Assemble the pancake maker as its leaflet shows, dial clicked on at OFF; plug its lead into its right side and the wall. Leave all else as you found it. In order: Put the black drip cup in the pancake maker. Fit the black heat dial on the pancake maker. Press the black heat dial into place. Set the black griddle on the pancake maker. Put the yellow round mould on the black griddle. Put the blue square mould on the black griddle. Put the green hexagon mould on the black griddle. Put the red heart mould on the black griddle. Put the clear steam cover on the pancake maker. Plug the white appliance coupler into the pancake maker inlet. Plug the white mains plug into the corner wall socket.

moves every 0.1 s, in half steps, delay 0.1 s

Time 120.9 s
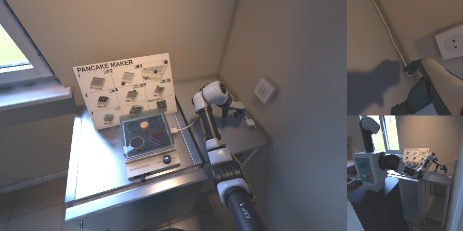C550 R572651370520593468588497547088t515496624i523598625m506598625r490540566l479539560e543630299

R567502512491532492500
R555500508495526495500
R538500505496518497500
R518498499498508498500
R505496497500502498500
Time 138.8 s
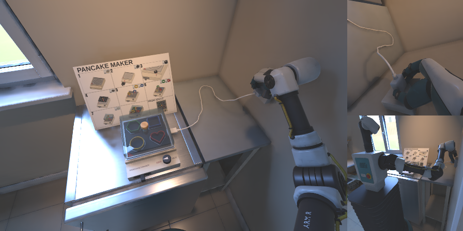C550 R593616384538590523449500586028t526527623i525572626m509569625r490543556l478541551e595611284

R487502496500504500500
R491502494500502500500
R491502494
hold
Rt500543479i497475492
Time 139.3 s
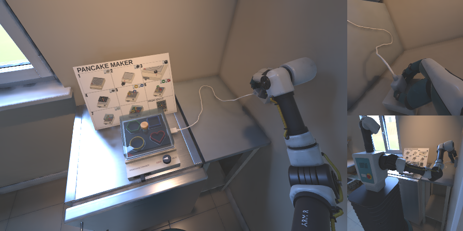C550 R593616384540589522452500588029t523526624i524571626m508568625r490543556l478541551e592613285

Rt500534487i497481495m498481493
R494502497t500512497i499494499m499493498
R496500497t500499500i500501500m500501500
Rt500497500i501503500m501503500
R496498497t500496500i501505500m501505500
R496496497t497485499i500516499m500515499r500500503l501499504
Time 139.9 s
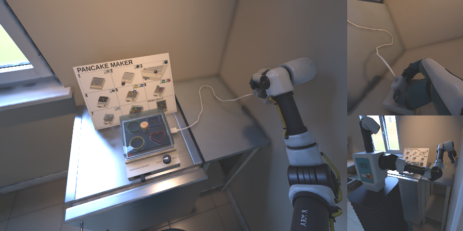C550 R592616384539590521451500587035t523522624i524573626m508571626r490543556l478541551e592613285

R494492497t494486500i500510500m499512500r500499504l501499503
R487482494t494492500i499504500m499507500r500498507l501498505
R477470490t496499500m499501500r500499504l500499503
R462452485t498502500i500498500r500501503
R446438482r500500502l500500502
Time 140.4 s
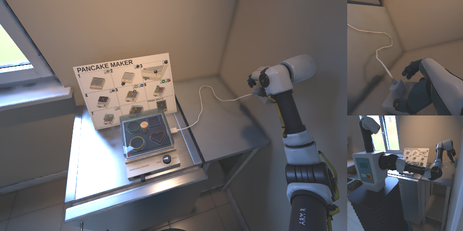C550 R589613383539590521451500587058t516510624i524583626m507583625r490541563l478539556e591613287

R429432477r500500502
R419438474l501500502
R421450474t499500500r500499501l501500502
R429462475r500499501
R449476481r500499501
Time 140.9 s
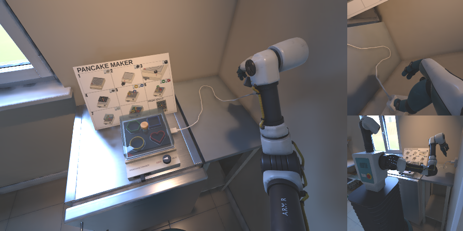C550 R571599377539590522451500587057t515511624i524582626m507583625r490541565l479539559e576615297

R466486486
R485494493
hold
R498496498
hold
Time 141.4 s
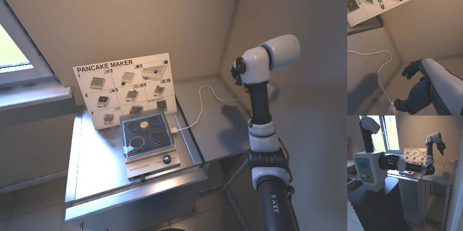C550 R565597376539590521451500587057t515511624i524583626m507583625r490540566l479539559e568616300

hold
hold
hold
hold
hold
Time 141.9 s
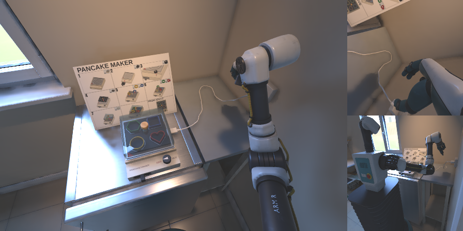C550 R565597376539590521451500587057t515511624i524582626m507583625r490540566l479539559e568616301

done
